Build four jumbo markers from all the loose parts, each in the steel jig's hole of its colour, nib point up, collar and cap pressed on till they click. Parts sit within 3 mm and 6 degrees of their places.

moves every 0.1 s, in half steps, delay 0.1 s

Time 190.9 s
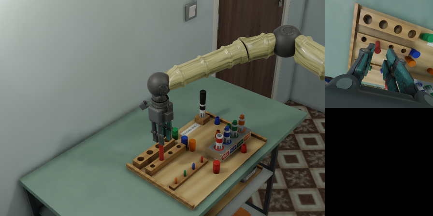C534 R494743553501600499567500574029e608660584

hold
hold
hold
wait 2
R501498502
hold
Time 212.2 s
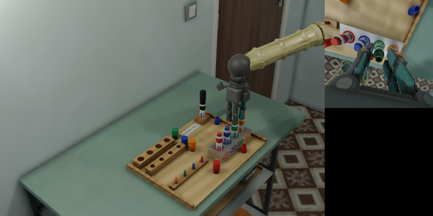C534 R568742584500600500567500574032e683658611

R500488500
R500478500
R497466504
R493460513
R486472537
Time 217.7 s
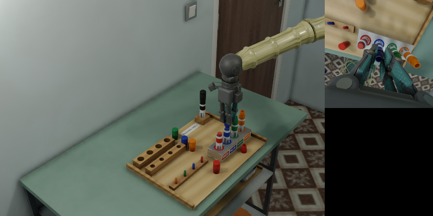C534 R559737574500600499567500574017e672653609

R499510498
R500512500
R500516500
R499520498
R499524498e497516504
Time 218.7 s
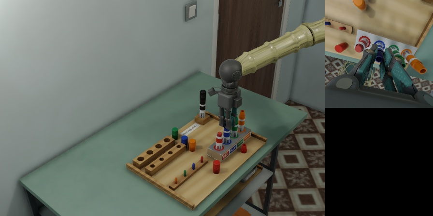C534 R559742574500600500567500574017e670656610

hold
R502514499
R502502499
R500500500
R500500500499500498516
hold
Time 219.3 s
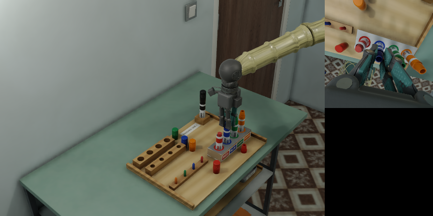C534 R559742574500600500567500574017e671656610

hold
hold
R500496500
R499488498
R501478497
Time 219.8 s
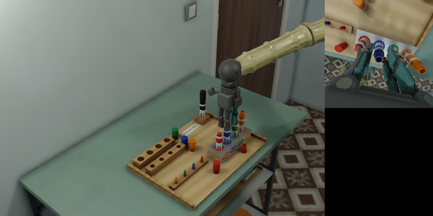C534 R559742574501600499567500574033e671656610

R507468496
R519464494
R543474488
R565490481
R573516479
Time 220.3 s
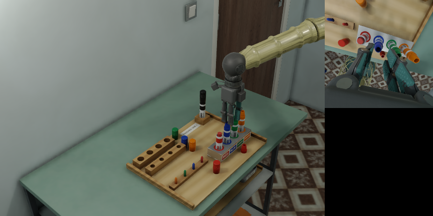C534 R565734572500600500567500574033e680653610

R565540481
R547568486e530536509
R531588490e512544509
R518590495e498542508
R509578495
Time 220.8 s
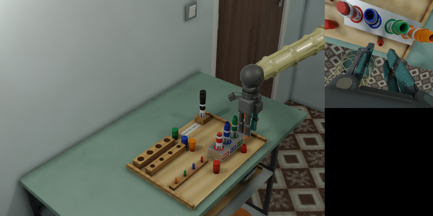C534 R579750569501600499567500574033e687662612

R503554496
R501532497
R499514498
hold
hold
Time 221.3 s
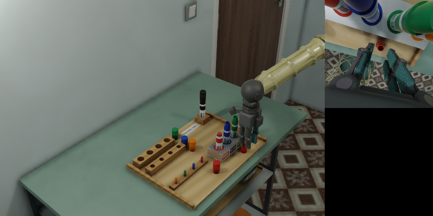C534 R580761568501600499567500574033e685665612

hold
hold
R500506500
R502516499
R502528499
R499536498
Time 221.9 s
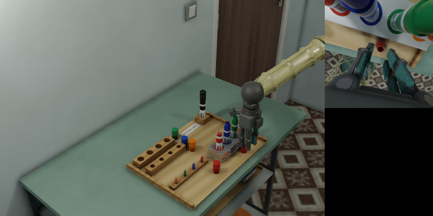C534 R580764568501600499567500574033e684666613

R499532498
R500522500
R500508500
hold
R499498498501500502476
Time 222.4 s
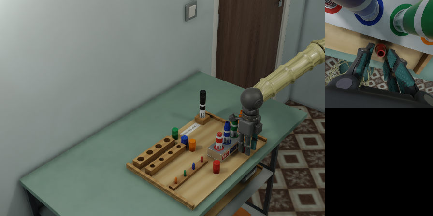C534 R580769568501600499567500574033e683668613

hold
hold
R500500500
R500498500
R500488500
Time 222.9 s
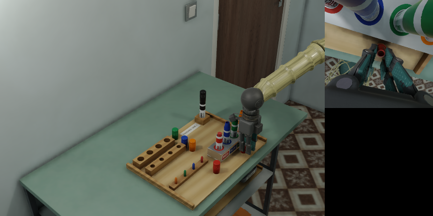C534 R580769568500600500567500574020e683668613

R499472498
R498446496
R496422497e513472495
R491402496e510462492
R484396495e502456492
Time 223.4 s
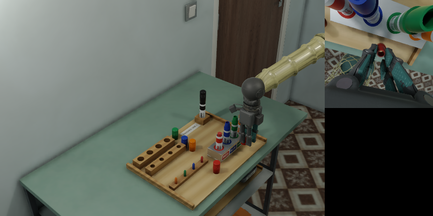C534 R579753568500600500567501574020e686661612

R469394494e483452489
R453406489e462458489
R432434485e437466489
R417466481e416478489
R414498481
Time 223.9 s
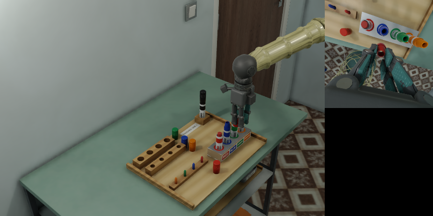C534 R565732565501600500567500574020e674651609

R422518483500500500500
R450528488
R477528495
R495518498
hold
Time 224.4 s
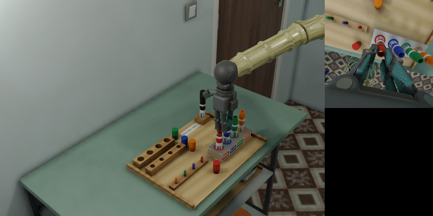C534 R553738562501600499567500574020e662652607

hold
hold
R499502498
R498506501
R498510501
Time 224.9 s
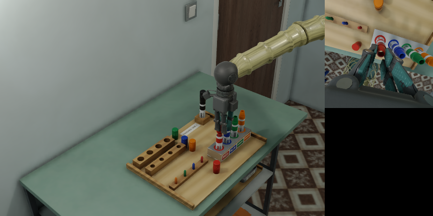C534 R553738562501600500567500574020e661653607

R499512498
R501516497
R500520500
R500522500
R500522500
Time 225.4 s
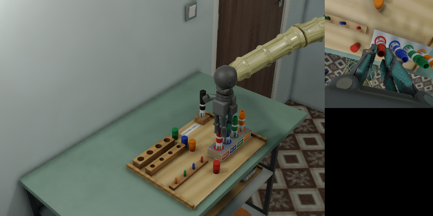C534 R553743562500600499567500574020e660654607

R502524499
R502530499
hold
R501530502
hold
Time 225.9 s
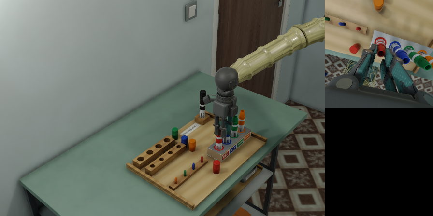C534 R553743562499600501567500575020e661654607

hold
R503514501
R503502501
R502500499
R502500499499500498513
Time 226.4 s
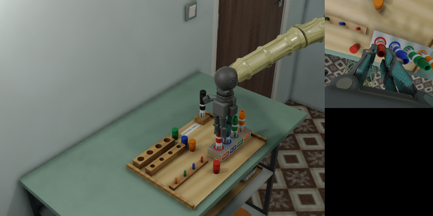C534 R553743562500600500567501574020e661654607

hold
hold
hold
R499498498
R499488498
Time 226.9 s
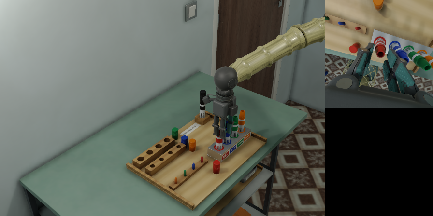C534 R553743562500600499567500575033e661654607

R499476498
R496460497
R488454491
R466466475e464488488
R444490460502500499490e437500484
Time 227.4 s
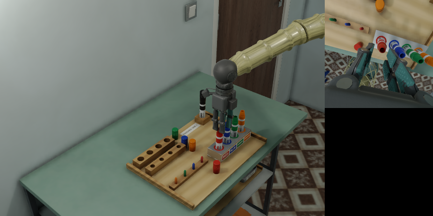C534 R551735561500600500567500574033e661651607

R428514448e415506478
R421528443e405508472
R420536441
R420542441
R418546442
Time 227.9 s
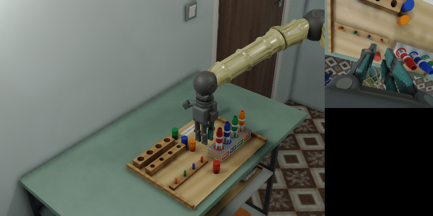C534 R532740547501600500567499574023e639652600

R419548444
R422548445
R424548444
R431546449
R443542458
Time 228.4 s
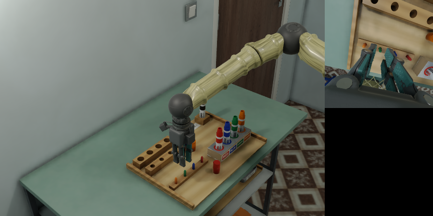C534 R511753531501600500567499575023e614659588

R461532474499500503500
R478522485
R492510493
R497502499
hold
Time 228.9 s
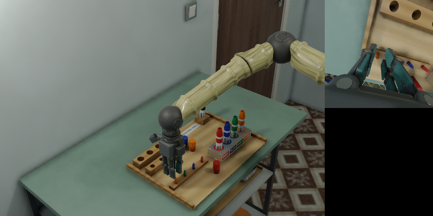C534 R503759526500600500567500575023e604665581

hold
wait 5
R501506502
R502514499
R502526499
R500532500
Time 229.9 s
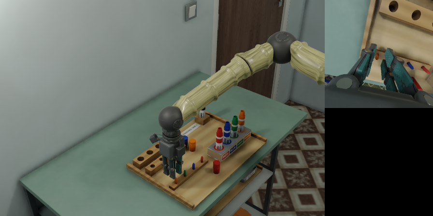C534 R504761526500600500567500575023e604666582

R500528500
R500520500
hold
R500502500
R499500498500500500486
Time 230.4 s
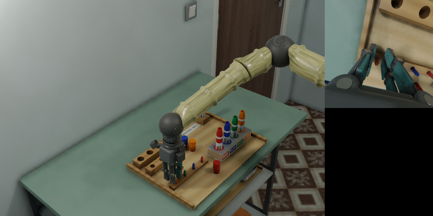C534 R504767526500600500567500575023e603669581

hold
hold
R500498500500500500497
hold
hold
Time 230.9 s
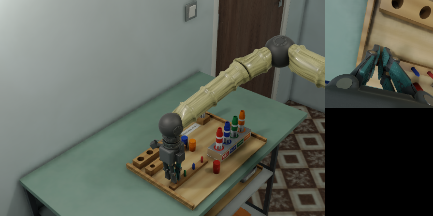C534 R503767526500600499567500575008e603669581

R502498499
R502488499
R500472500
R502446504
R508426507
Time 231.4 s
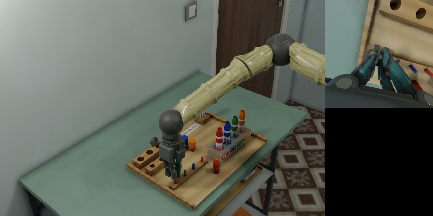C534 R504761526500600500567500575008e605665582

R522410520
R536408533
R549418548
R561430558
R568446566
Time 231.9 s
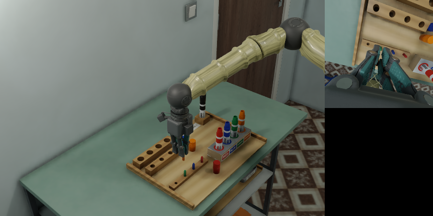C534 R514739537500600500567500575008e619653590

R573456572
R576468572
R578474576e593496541
R578482576e594502538
R579486578e596502534
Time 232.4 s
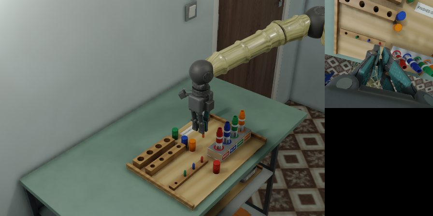C534 R532730555500600500567500574008e639649599

R581488577e596502530
R580492575e594506526
R581492577e597508522
R579494578e595512519
R579494578
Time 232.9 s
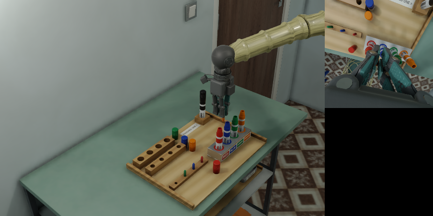C534 R555727578500600500567500574008e671651609

R578498576
R572502570
R561506558
R542510539
R522512520
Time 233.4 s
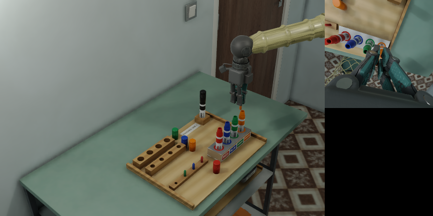C534 R572728594500600499567501574008e689654610

R508508507
hold
R500500500
hold
R499500498
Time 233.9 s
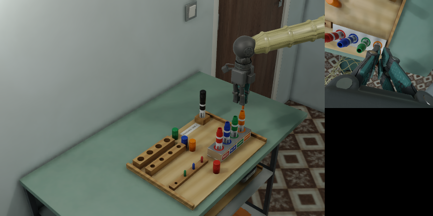C534 R574729596500600500567500574008e693656611

R498502496
R499506498
R499508498
R499512498
R499520498
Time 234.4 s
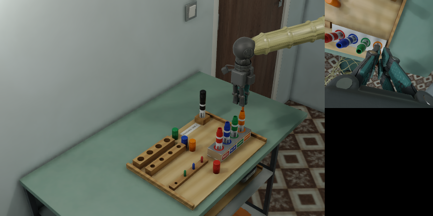C534 R574731596500600500567500574008e692656611

R499528498
R500526500
R500520500
R499510498
hold
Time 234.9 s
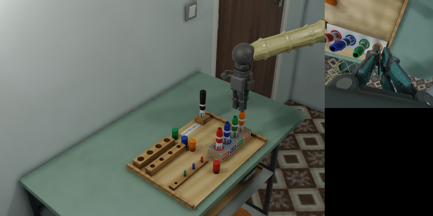C534 R574737596500600500567500574008e692658611

R499500498
hold
R500500500500500500511
hold
hold
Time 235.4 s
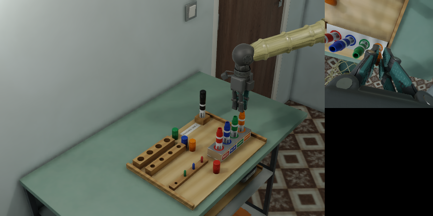C534 R574737596500600500567500575019e692658611

hold
R501496497
R499486498
R499474498
R493458492e496490497
R483450482
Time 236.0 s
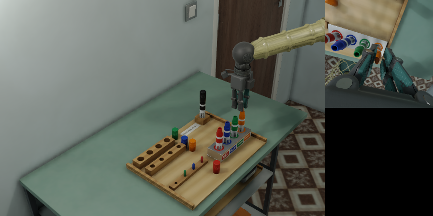C534 R574735596500600500567500574019e692657611

R460460460
R438478440500500500503
R425498429
R421512427
R423522426e403500489
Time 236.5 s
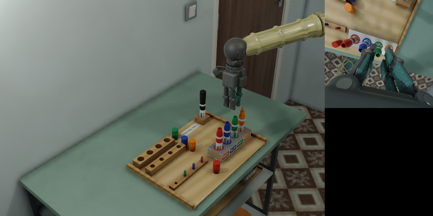C534 R562727585500600500567500574022e679652609

R423526426
R423532426500500500500
R424532428
R426534427
R427534428
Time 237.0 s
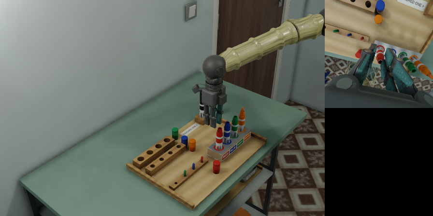C534 R541735564501600500567499574022e652652605

R428540430
R426544431e412526468
R429546432
R433552436
R443556447
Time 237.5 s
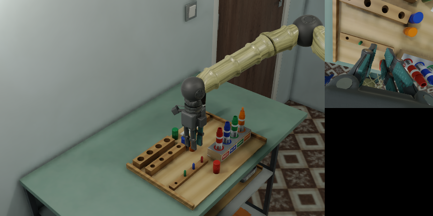C534 R522746545501600500567499574022e627657595

R456558458
R476548477
R491532491
R499514498
hold
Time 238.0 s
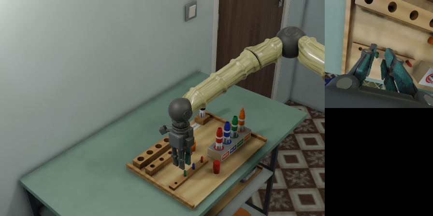C534 R512759536501600500567500574022e614664589

hold
hold
R500506500
R500514500
R500526500
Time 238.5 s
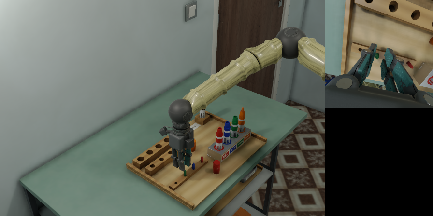C534 R512760536501600499567500574022e614664589

R500532500
R500528500
R500518500
R499508498
hold
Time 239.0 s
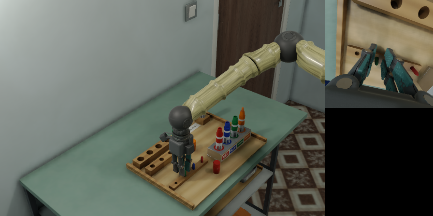C534 R512767536501600499567500574022e613668589

R500500500
R500500500500500500486
hold
hold
hold
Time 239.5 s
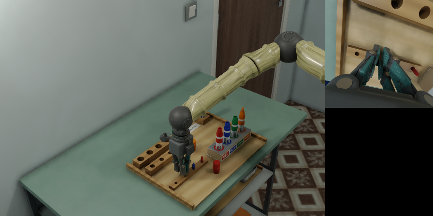C534 R512767536501600499567500574008e613668589

R500498500
R500488500500500500497
R502472499
R504446503
R509426509
R523412522
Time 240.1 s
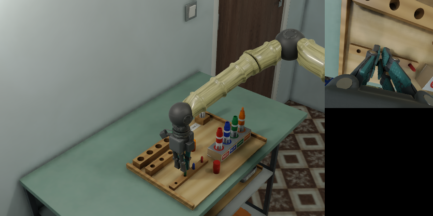C534 R513761536501600499567500574008e614665589

R539412534
R551420547500500500500
R561432558
R568446563e586480537
R573454567e591486537
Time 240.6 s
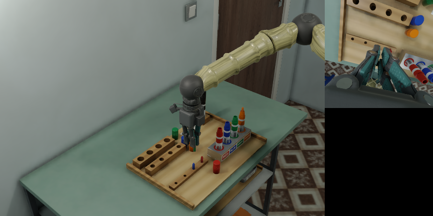C534 R523739547500600500567500575008e630653596

R575464571e593488533
R578468571e594492531
R579474573
R579476573
R580482575
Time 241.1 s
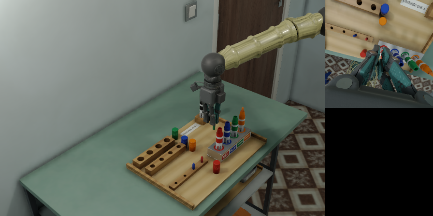C534 R545728568500600500567500574008e661650606

R579484573
R569494565
R560506556
R538516536
R519520517
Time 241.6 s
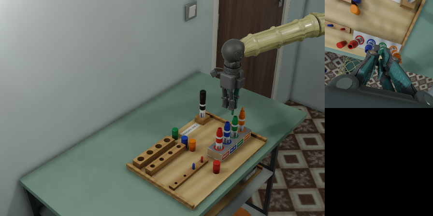C534 R564727586500600500567500574008e682653610

R505514504
hold
hold
hold
hold
hold
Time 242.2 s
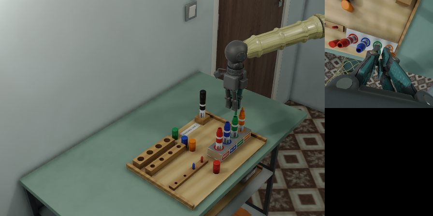C534 R565730587500600500567500574008e682653610

R498498496
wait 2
R500500500
hold
R500502500
R499504498
